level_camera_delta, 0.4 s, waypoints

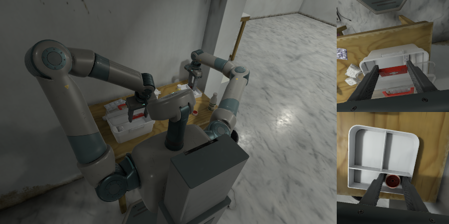R 249 885 1266, 0 100 0, -47 0 88, 47. L -88 718 743, -15 95 27, -87 0 -49, 70. Base. Camera 903, 6 67 74, 100 -9 0

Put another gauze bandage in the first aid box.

R466447486499496499500 L500500500500500500499 B500500500
